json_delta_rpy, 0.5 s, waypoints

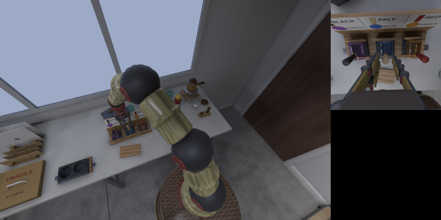R 596 214 976, 0 -1 -100, -5 -100 1, 33. Base. Camera 48 165 1807, 55 -25 -80, -41 -91 0

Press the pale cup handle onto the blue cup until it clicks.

{"arm": {"position": {"x": 1.2, "y": 0.3, "z": 96.1}, "rotation": {"roll": 0.3, "pitch": 0.1, "yaw": 0.0}, "grip": 0.61}}
